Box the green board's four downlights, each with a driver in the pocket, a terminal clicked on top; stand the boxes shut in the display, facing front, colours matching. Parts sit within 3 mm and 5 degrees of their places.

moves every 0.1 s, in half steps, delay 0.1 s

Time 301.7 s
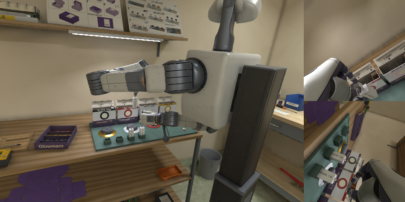C518 R496610484483535592402500481004t515534624i517561625m507545563r490543556l478542551e595608488 L479580532493599512546514413001t515465624i516443625m507455563r490457556l478458551e449545431

R424508486528460511500 L493492581
R439522506519472508500 L484506560
R459532509509484504500 L483516541
R480528507 L488516523
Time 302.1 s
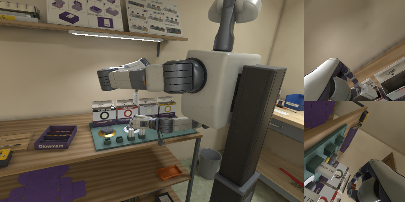C518 R482611481460517590409501459004t515534624i517561625m507545563r490543556l478542551e590605495 L479579547493599512546514412001t515465624i516443625m507455563r490457556l478458551e456543444

Rt502514496 L494510509
hold
hold
hold
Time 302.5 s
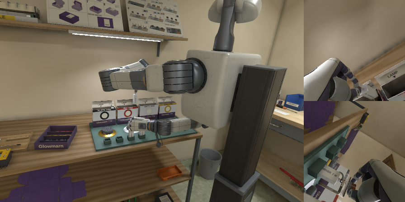C518 R480614482458517589409500458004t516534624i517561625m507545563r490543556l478542551e590604495 L478580549493599513546514412001t515465624i516443625m507455563r490457556l478458551e458544445

R499506502497500503500 L499508502496496498500
R499512502494500504500 L498516504493494497500
R499516502494500504500e503498503 L498522504493494497500
R499516502 L501522503
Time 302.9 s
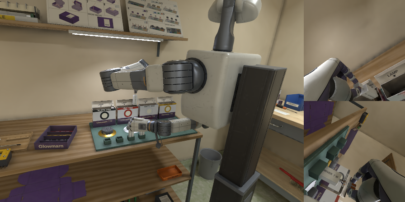C518 R480616482458519589409498458004t516534625i517561625m507545563r490543556l478542551e590605495 L477582549494599510549511413001t515465624i516443625m507455563r490457556l478458551e459544446

R500514500 L504520502
R500512500 L506516502
L506518502
L502526501
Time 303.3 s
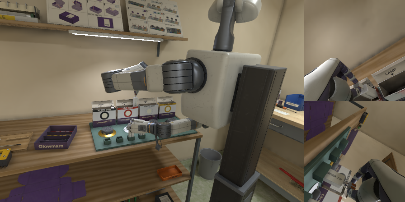C518 R480618482458519589409497458004t516534625i517561625m507545563r490543556l478542551e590604495 L478586549494599509549510414001t515465624i516443625m507455563r490457556l478458551e460546447

L500548500
L496568498e503526493
Rt503514496 L498582499
L498582499
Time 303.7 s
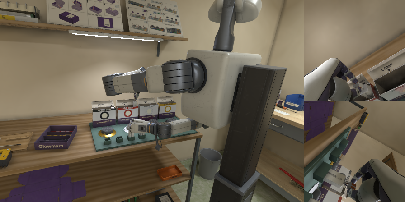C518 R480618482458519589409497458004t516534625i517561625m507545563r490543556l478542551e590605495 L478596549494599508549510414001t515465624i516443625m507455563r490457556l478458551e461550447

L500564500
L500538500
L500516500
hold
